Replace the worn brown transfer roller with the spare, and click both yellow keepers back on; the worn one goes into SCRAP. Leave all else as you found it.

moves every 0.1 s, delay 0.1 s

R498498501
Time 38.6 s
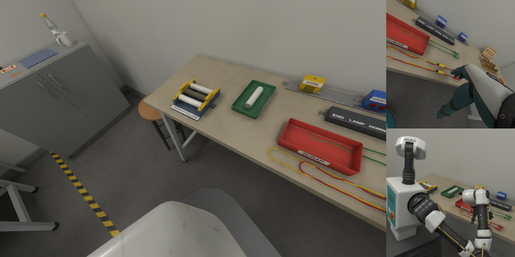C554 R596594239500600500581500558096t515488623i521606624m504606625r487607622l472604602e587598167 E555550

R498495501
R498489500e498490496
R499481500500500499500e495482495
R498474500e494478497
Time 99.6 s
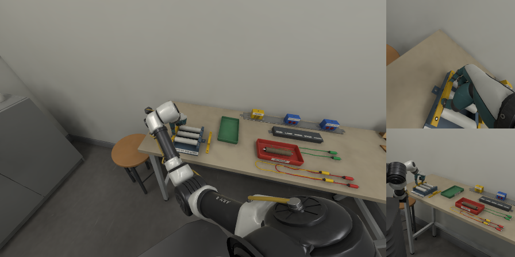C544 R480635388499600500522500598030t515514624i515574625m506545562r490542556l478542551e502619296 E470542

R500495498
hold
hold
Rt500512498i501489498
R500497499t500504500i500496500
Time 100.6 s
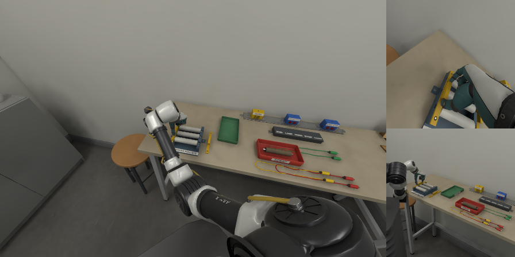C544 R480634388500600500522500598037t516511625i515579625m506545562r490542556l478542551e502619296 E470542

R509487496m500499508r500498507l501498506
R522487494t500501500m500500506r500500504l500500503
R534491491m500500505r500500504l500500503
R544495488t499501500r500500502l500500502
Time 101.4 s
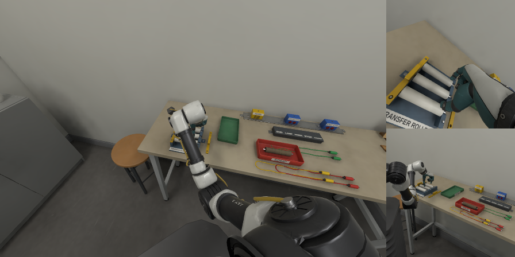C544 R508630381500600500522500598042t515508625i515586625m506543574r490541565l478540558e521627295 E470542

R538500490r500499501l501499501
R529505492
R520511494
R510513496
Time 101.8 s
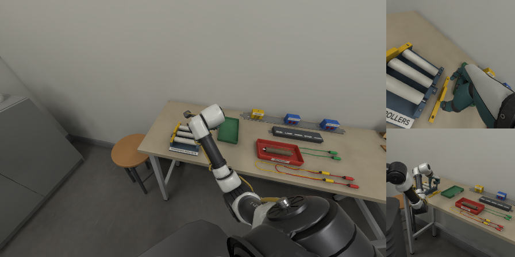C544 R523632377500600500522500598042t515508625i515586625m506543574r490540566l479539559e543629294 E470542

R504512498
R501509499
R500505499
R499501499
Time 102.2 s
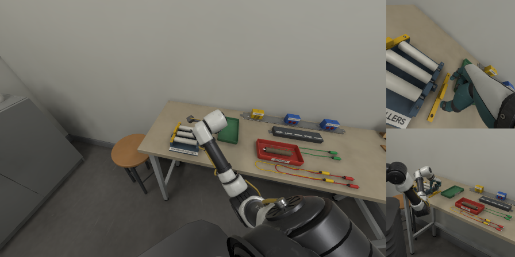C544 R525637377500600500522500598042t515508625i515586625m506543574r490540566l479539559e548630291 E470542

hold
hold
R499504499t500503500i500494500
R498510499
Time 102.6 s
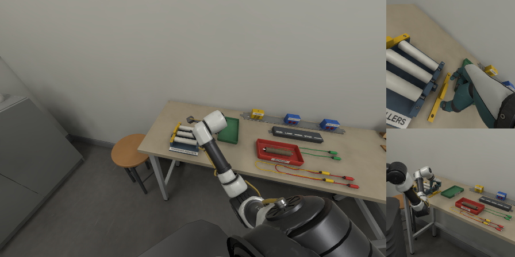C544 R525637377500600500522500598042t515508625i515586625m506543574r490540566l479539559e548630290 E470542

R498512499
R499509499t500503500i500495500
R500506499t500503500i500495500
R499503499t500503500
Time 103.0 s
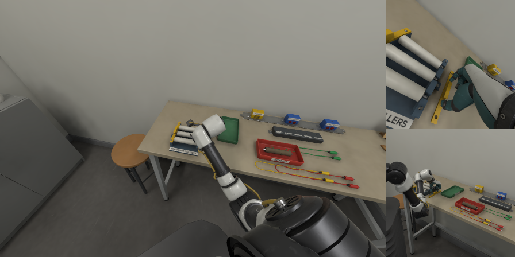C544 R524643377500600500522500598035t515511625i515578625m506543574r490540566l479539559e548631288 E470542

Rt500503500i500495500
Rt500504500i500499500
Rt500503500i500497500
Rt501508499i501492499m500500498r500500498l500500498
Rt501513498i501486497m500500497r500500497
Rt501514498i501486497m500500497l501500497
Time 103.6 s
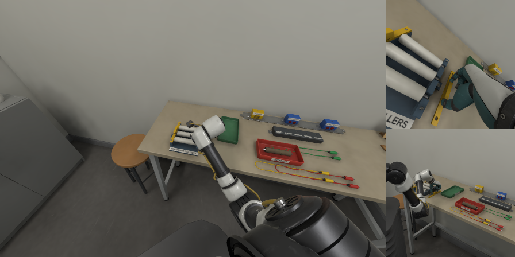C544 R524643377500600500522500598031t515514625i515575625m506543574r490540566l479539559e548632288 E470542

Rt501516498i501485497m500500497r500500497
R500497499m500500497r500500497l501501497
R500489499m500500497r500500497
R499480499m500500497r500500497l500500498
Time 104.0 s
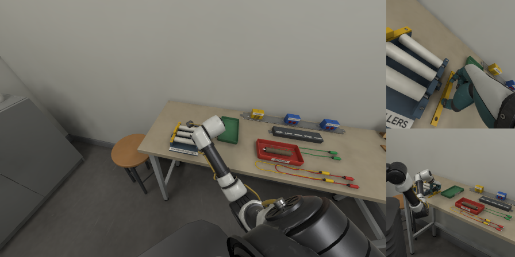C544 R524643377500600500522500598030t515514624i515574625m506544569r490540562l479539556e548632288 E470542

R498471499m500500497r500500497l500500498
R497467500
R490472502m500500497r500501498l500501498
R483481503
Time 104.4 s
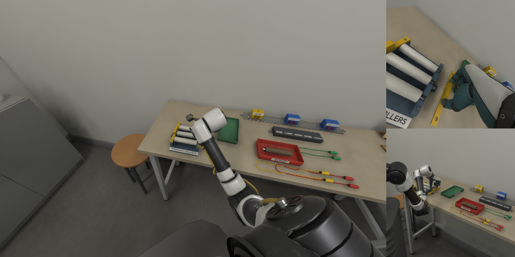C544 R524633377500600500522500598030t515514624i515574625m506544566r491540559l479540553e546629293 E470542

R477490504
R476497504m500501499r499501499l500501499
R481503503
R490506501
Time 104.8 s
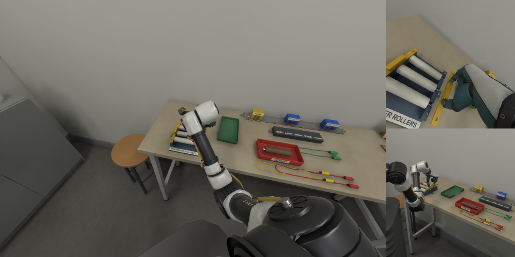C544 R514629379500600500522500598030t515514624i515574625m506544563r490541557l479541551e531628296 E470542

R496506499t500516498m500501499r500501499
R499504499
R500501499
hold
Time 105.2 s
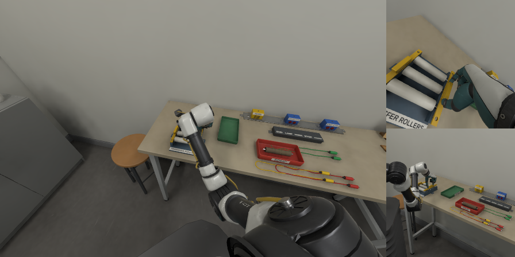C544 R513631380500600500522500598030t514514624i515574625m506545563r490542556l478541551e530629295 E470542

hold
R499500499
R499501500
R499502500
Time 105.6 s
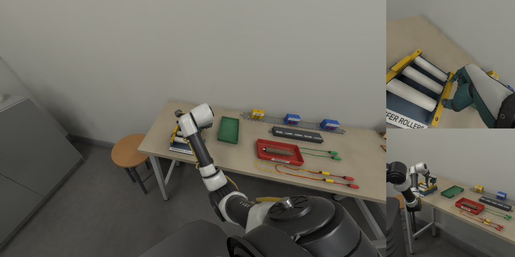C544 R513632380500600500522500598030t514514624i515574625m506545562r490542556l478541551e530629294 E470542

R499503499
R500504498
R500503499
hold
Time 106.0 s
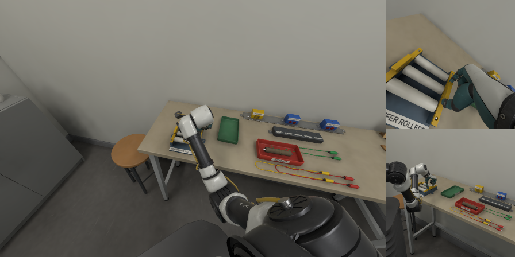C544 R513634380500600500522500598030t514514624i515574625m506545562r490542556l478541551e531629293 E470542

hold
R500504498
R500510498
R500513498
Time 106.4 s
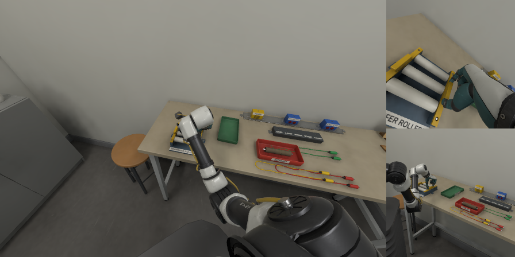C544 R513635381500600501522499598030t514514624i515574625m506545562r490542556l478541551e531629293 E470542

R500516498
R500518499
R500519499
hold
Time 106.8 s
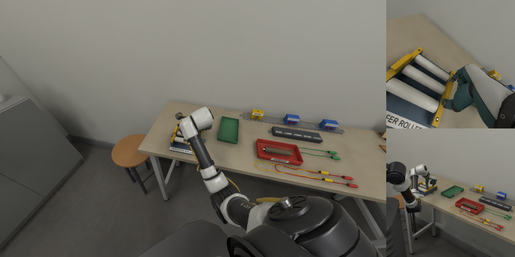C544 R513635382499600501522499597031t514514624i515574625m506545562r490542556l478541551e532630295 E470542

hold
R500513498
R500507498
R499502498
R499498498
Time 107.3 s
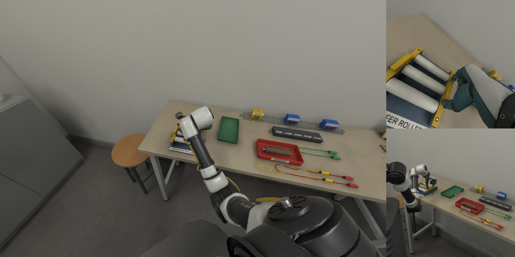C544 R513635381499600500522500597031t514514624i515573625m506545562r490542556l478541551e532629294 E470542

R499496498
R500495498
R500495498
hold
hold
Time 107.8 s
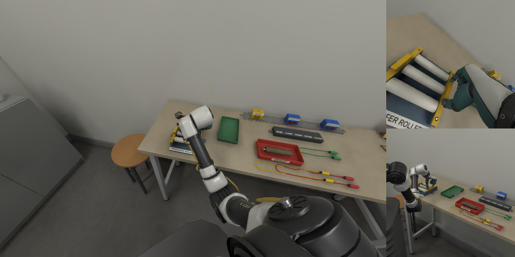C544 R513635380500600500522500598030t514514625i515574625m506545562r490542556l478541551e531629293 E470542

Rt501508499i501492499
R500497499t500499500i500499500
Rt500498500i500502500
Rt500496500i500504500
R499498498t500491500i500512500m500499503r500499502l500499501
R499498498t500487499i500516500m500499506l501497503
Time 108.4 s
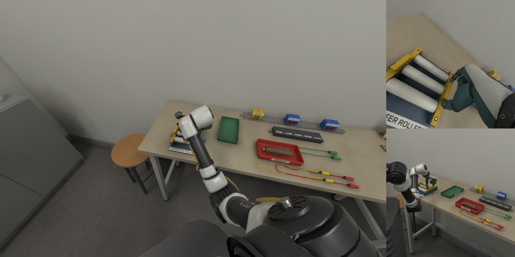C544 R513634380500600500522500598035t515511625i515577625m506545562r490542556l478541551e531629293 E470542

R499490499t500491500i500512500r500499506l500498505
R500479498t500497500m500500506r500499504
R503468494m500500506l500500502
R505462489r500500502l501500502
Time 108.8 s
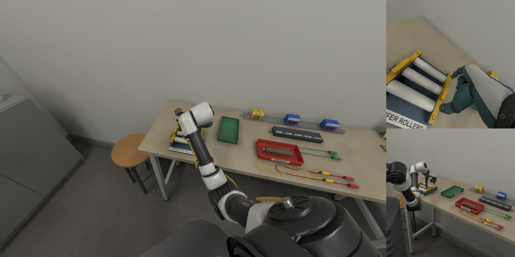C544 R513628380500600500522500598052t515501624i515591625m506544570r490540562l478539556e530628295 E470542

R507464486m500499503r500500502
R508470486r500500502
R507478488r500500502l500500502
R504485491r500500502
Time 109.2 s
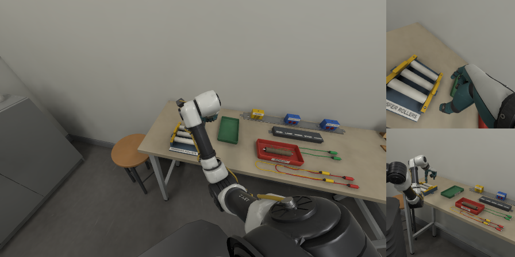C544 R516615375500600500522500598051t515502625i515591625m506543574r490540564l479539557e530625300 E470542

R502490494r500500502
R501493496l500500501
hold
hold
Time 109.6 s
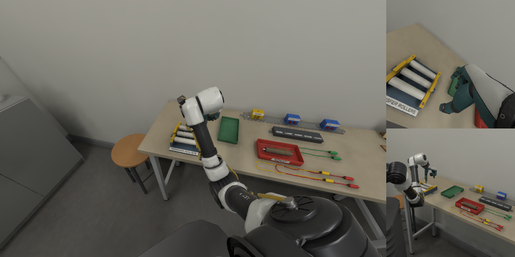C544 R517611373500600500522500598051t515502625i515591625m506543574r490540566l478539559e530624302 E470542

hold
hold
hold
hold
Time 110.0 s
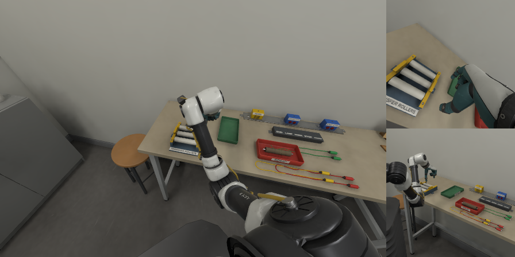C544 R517611373500600500522500598051t515502625i515591625m506543574r490540566l478539559e530624302 E470542

hold
hold
hold
hold
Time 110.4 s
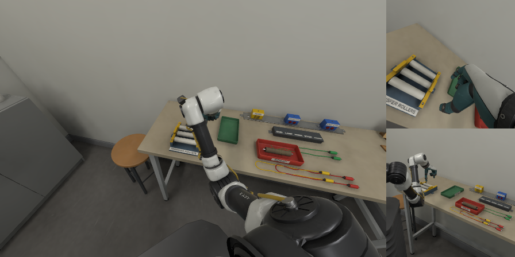C544 R517611373500600500522500598051t515502625i515591625m506543574r490540566l478539559e530624302 E470542

done
